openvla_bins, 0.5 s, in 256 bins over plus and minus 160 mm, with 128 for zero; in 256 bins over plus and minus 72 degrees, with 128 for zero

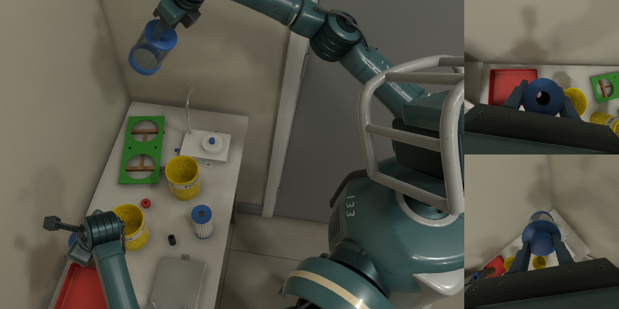R -159 -295 950, -49 29 82, 56 -62 55, 43. L -346 206 929, -48 31 82, 37 -77 51, 56. Base. Camera 1106, 1 -56 -83

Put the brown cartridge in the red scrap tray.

128 128 128 128 128 128 76 98 181 120 129 121 118 110 128 128 128
